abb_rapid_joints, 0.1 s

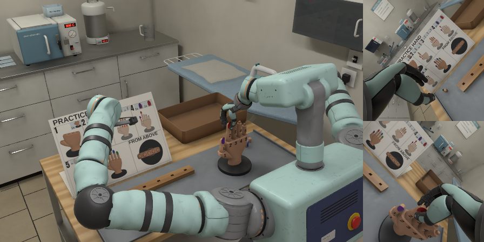R joints 108 62 -73 118 105 -99 112, 496 -96 211, -2 2 -100, 100 3 -2, 15, tips 12 26 104, 19 52 105, 3 54 105. L joints 91 97 -58 104 117 -85 53, 524 362 271, 0 -1 -100, -100 8 0, 28, tips 12 -19 105, 17 -60 105, 4 -60 105. Torso joints 203. Base. Camera -397 649 881, 75 -45 -49, -53 -85 -3
T_ROB_R: MoveAbsJ [108.1,62.2,-73.1,118.5,104.6,-99.1,111.7], vmax, fine, tool0;
T_ROB_R: g_MoveTo 14.5;
T_ROB_R: Set_thumb [11.5,25.9,103.7];
T_ROB_R: Set_index [18.7,52.0,104.9];
T_ROB_R: Set_middle [3.1,54.1,105.0];
T_ROB_L: MoveAbsJ [91.2,96.7,-58.1,103.8,117.4,-85.3,53.5], vmax, fine, tool0;
T_ROB_L: g_MoveTo 28.3;
T_ROB_L: Set_thumb [12.4,-19.0,104.8];
T_ROB_L: Set_index [17.3,-59.8,105.3];
T_ROB_L: Set_middle [3.8,-60.1,105.2];
Set_torso [202.9];
Set_base [0.0,0.0,0.0];

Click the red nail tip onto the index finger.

T_ROB_R: MoveAbsJ [108.0,62.2,-73.1,118.5,104.5,-99.0,111.7], vmax, fine, tool0;
T_ROB_R: g_MoveTo 25.6;
T_ROB_R: Set_thumb [12.0,19.4,103.7];
T_ROB_R: Set_index [18.2,59.0,104.9];
T_ROB_R: Set_middle [3.1,60.1,105.0];
T_ROB_L: MoveAbsJ [91.2,96.8,-58.1,103.8,117.4,-85.3,53.5], vmax, fine, tool0;
T_ROB_L: g_MoveTo 28.7;
T_ROB_L: Set_middle [3.8,-60.2,105.2];
